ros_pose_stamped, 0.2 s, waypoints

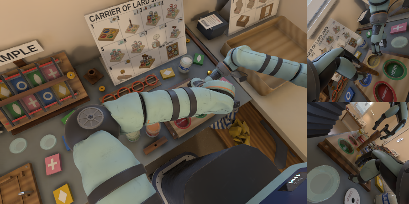R 417 -187 33, 0 22 -97, -1 97 22, 36, tips 13 15 104, 17 64 105, 3 64 105. L 394 -75 143, 0 0 -100, -92 40 0, 22, tips 13 -16 104, 12 -63 106, 5 -38 67. Base. Camera 255 209 656, 33 -25 -91, -51 -86 6
right_pose: {position: {x: 0.4169, y: -0.1866, z: 0.0325}, orientation: {x: -0.004, y: 0.994, z: 0.112, w: 0.002}}
right_gripper: {position: 0.0363}
right_thumb: {thumb_x: 0.0127, thumb_y: 0.0150, thumb_z: 0.1041}
right_index: {index_x: 0.0173, index_y: 0.0639, index_z: 0.1052}
right_middle: {middle_x: 0.0032, middle_y: 0.0639, middle_z: 0.1054}
left_pose: {position: {x: 0.3941, y: -0.0754, z: 0.1428}, orientation: {x: 0.549, y: -0.836, z: -0.001, w: 0.001}}
left_gripper: {position: 0.0222}
left_thumb: {thumb_x: 0.0129, thumb_y: -0.0158, thumb_z: 0.1043}
left_index: {index_x: 0.0123, index_y: -0.0635, index_z: 0.1057}
left_middle: {middle_x: 0.0051, middle_y: -0.0376, middle_z: 0.0673}
base: {forward: 0.0000, left: 0.0000, turn_left: 0.000}

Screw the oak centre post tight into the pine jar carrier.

right_pose: {position: {x: 0.4171, y: -0.1867, z: 0.0268}, orientation: {x: -0.004, y: 0.994, z: 0.106, w: 0.000}}
right_gripper: {position: 0.0379}
right_thumb: {thumb_x: 0.0129, thumb_y: 0.0152, thumb_z: 0.1040}
right_middle: {middle_x: 0.0035, middle_y: 0.0661, middle_z: 0.1072}
left_pose: {position: {x: 0.3945, y: -0.0760, z: 0.1428}, orientation: {x: 0.560, y: -0.829, z: -0.003, w: -0.003}}
left_thumb: {thumb_x: 0.0133, thumb_y: -0.0160, thumb_z: 0.1043}
left_index: {index_x: 0.0127, index_y: -0.0626, index_z: 0.1052}
left_middle: {middle_x: 0.0051, middle_y: -0.0377, middle_z: 0.0651}
base: {forward: 0.0000, left: 0.0000, turn_left: -0.001}
